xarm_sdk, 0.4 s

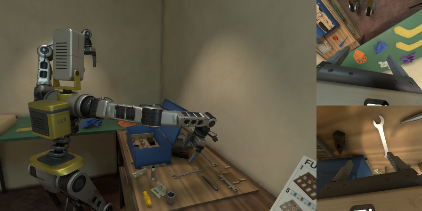R 245 -620 105, -5 42 -91, -76 -61 -24, 102. L 360 183 536, 0 0 -100, 0 100 0, 110. Base. Camera -601 -870 549, 87 44 -22, 45 -89 2
right.set_servo_cartesian([245.3, -620.2, 105.5, -165.3, 20.2, -45.9])
right.set_gripper_position(784)
left.set_servo_cartesian([360.1, 182.7, 536.2, -180.0, 0.1, -180.0])
left.set_gripper_position(850)
base.move(0.0, 0.0, 0.0)

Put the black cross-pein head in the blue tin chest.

right.set_servo_cartesian([293.1, -592.5, 99.9, -171.0, 26.0, -63.8])
left.set_servo_cartesian([360.2, 182.7, 536.1, -180.0, 0.0, -180.0])
